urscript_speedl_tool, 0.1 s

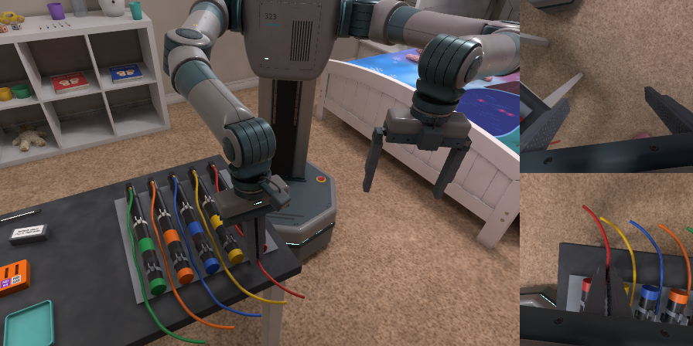R -2 556 427, 5 99 -9, -90 0 -44, 5. L 294 442 509, 0 100 0, 99 0 -13, 128. Camera 1325, 1 63 78, 100 -1 0

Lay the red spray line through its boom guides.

speedl(in_tool([0.022, -0.038, -0.140, 0.00, 0.00, 0.00]), a=5) # right
rq_move(255) # right
speedl(in_tool([0.000, 0.000, 0.000, 0.00, 0.00, 0.00]), a=5) # left
rq_move(0) # left
